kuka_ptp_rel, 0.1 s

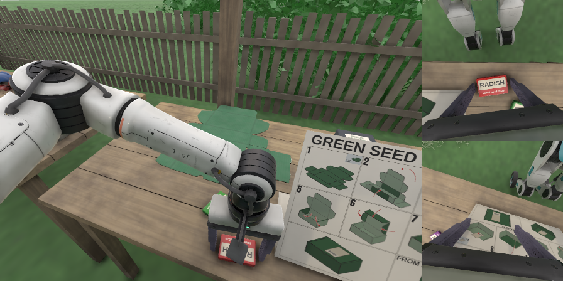R joints 103 91 -87 119 -82 104 -152, 327 -431 946, 0 0 -100, 0 100 0, 128. L joints 99 10 -108 108 -86 72 -84, 344 -10 817, 0 1 -100, 0 100 1, 101. Torso joints 300. Base. Head 11 38. Camera 155 16 1282, 77 15 -62, 19 -98 0

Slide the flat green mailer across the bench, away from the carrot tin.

R: PTP_REL {A1 -0.03, A2 -0.13, A3 -0.03, A4 -0.13, A5 -0.01, A6 -0.01, A7 0.00}
L: PTP_REL {A1 0.85, A2 0.32, A3 1.10, A4 0.00, A5 1.25, A6 1.01, A7 -0.41}
